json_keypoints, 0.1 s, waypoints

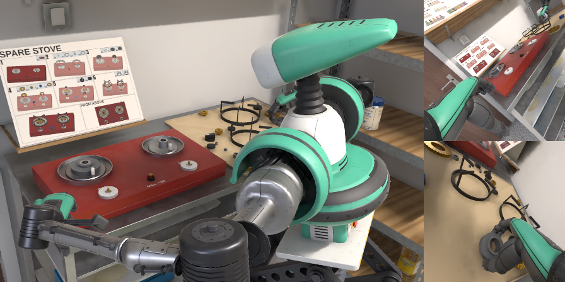R 323 -691 20, 1 0 -100, 85 53 1, 59, tips 15 10 124, 24 83 125, 6 84 125, -10 40 63, -21 39 57. L 478 382 121, 23 -32 -92, -52 76 -39, 90, tips 15 6 125, 21 -99 126, 4 -99 125, -12 -100 122, -28 -99 104. Base. Camera -115 938 729, 38 -81 -44, -89 -44 5
{"right": {"points": [321.6, -690.9, 140.3, 289.2, -711.5, 20.0, 356.1, -670.0, 20.6], "thumb": [15.5, 9.6, 124.4], "index": [23.7, 82.9, 125.4], "middle": [6.1, 83.7, 125.2], "ring": [-10.0, 40.1, 63.4], "little": [-21.3, 39.4, 57.3]}, "left": {"points": [450.8, 419.8, 230.9, 449.6, 423.2, 98.9, 507.0, 340.0, 142.1], "thumb": [15.4, 5.8, 124.8], "index": [21.0, -99.5, 125.7], "middle": [4.1, -98.8, 125.2], "ring": [-12.4, -99.9, 121.6], "little": [-28.0, -99.3, 104.4]}, "base": [0.0, 0.0, 0.000]}

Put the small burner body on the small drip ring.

{"right": {"points": [321.5, -689.4, 170.6, 295.8, -707.5, 50.4, 350.0, -673.2, 50.8], "thumb": [16.4, 31.2, 121.4], "index": [22.6, 72.0, 124.6], "middle": [6.1, 72.7, 123.2], "ring": [-10.0, 40.1, 59.6], "little": [-20.9, 39.4, 54.5]}, "left": {"points": [452.4, 419.9, 231.5, 450.0, 423.3, 99.6, 507.3, 339.7, 142.2], "thumb": [15.4, 5.9, 124.9], "index": [21.0, -99.6, 125.6], "middle": [4.1, -99.0, 125.2], "ring": [-12.4, -99.7, 121.6], "little": [-28.1, -99.9, 104.7]}, "base": [-0.2, -0.4, 0.000]}
